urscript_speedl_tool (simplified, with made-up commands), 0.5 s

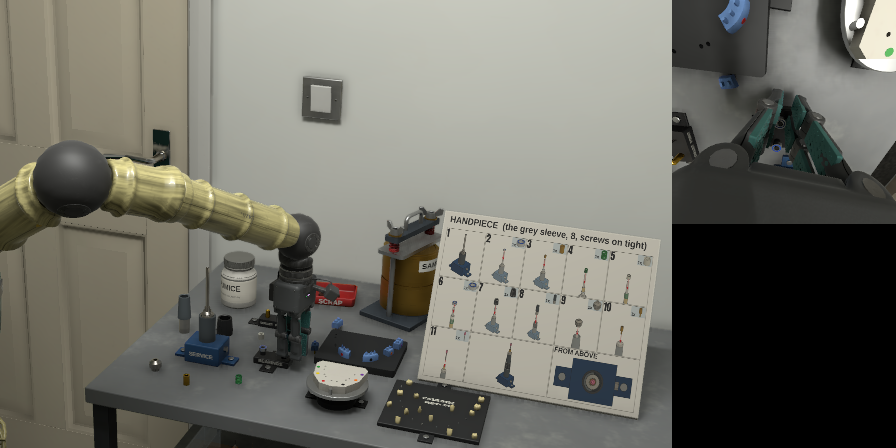R -41 852 1652, 0 100 -1, -43 -1 -90, 14. Base. Camera 896, 2 34 94, 100 -5 0

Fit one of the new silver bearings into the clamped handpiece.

speedl(in_tool([-0.008, 0.004, -0.153, 0.00, 0.00, 0.00]), a=5)
rq_move(254)
set_base([0.000, 0.000, 0.000])
